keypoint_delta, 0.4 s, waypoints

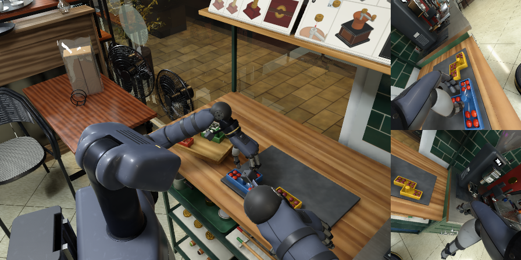R 188 671 437, 0 100 0, 95 0 31, 96, tips 15 -12 123, 21 106 124, 4 106 125, -13 107 122, -28 104 102. L 120 813 837, 0 100 0, -81 0 59, 30, tips 15 -24 124, 24 -69 126, 6 -70 125, -10 -41 66, -22 -39 60. Base. Camera 1761, -4 60 80, 100 7 0

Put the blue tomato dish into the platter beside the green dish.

R500500500 L500533499496499505503500499t500500500i500499500r500500500l500500500 B500500500
